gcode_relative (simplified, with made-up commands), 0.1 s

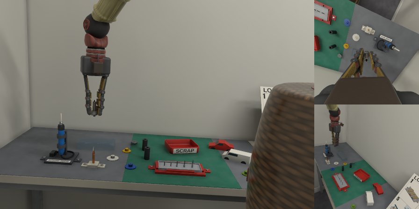R 762 -83 973, 0 2 -100, 52 86 1, 19. Camera 97 529 1197, 54 -81 -21, -82 -56 7

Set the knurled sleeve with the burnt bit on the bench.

G91 G1 X0.2 Y-0.5 Z-27.1 A0.0 B0.2 C-4.2 S9.9
